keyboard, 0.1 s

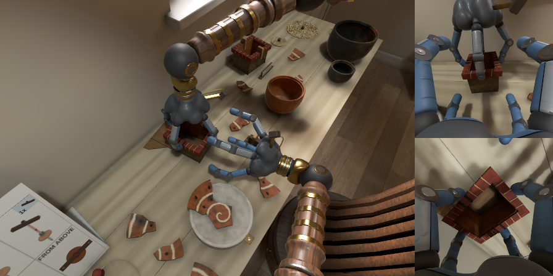R -68 621 442, 0 100 0, -51 0 -86, 110, tips 0 -63 179, 78 3 178, 0 67 179, -79 3 179. L 42 594 386, -86 7 50, 35 -63 69, 171, tips 0 95 179, 95 0 179, 0 -96 179, -96 -1 179. Base. Camera 720, -1 83 55, 100 2 0

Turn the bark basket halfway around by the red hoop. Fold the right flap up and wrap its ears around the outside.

R> x15 L> d13 r2 s8 k2 j1 x1
